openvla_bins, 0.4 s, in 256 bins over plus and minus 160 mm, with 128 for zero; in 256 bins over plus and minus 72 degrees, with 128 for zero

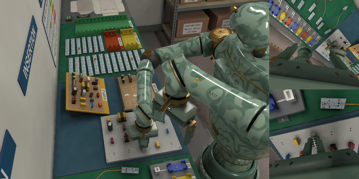R 39 241 1071, 1 74 67, -98 14 -14, 16. L 106 114 720, 0 73 68, -66 -51 55, 110. Base. Camera 931, -1 -74 -68

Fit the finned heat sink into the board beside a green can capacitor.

127 110 114 128 128 128 0 128 128 128 128 128 128 255 128 128 128
